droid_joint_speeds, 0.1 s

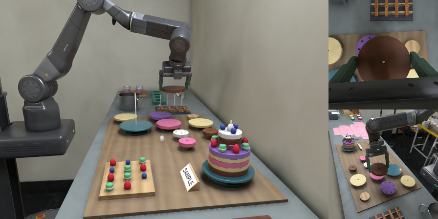R joints 13 44 57 31 87 72, 633 -76 176, 0 53 -85, 100 1 0, 103. Torso joints 449. Base. Camera 423 -1140 357, 15 96 -25, 99 -16 0

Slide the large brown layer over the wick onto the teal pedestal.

[0.23, -0.38, 0.47, -0.04, 0.03, -0.24, 0.15, 0.000, 0.000, 0.000, 0.00]
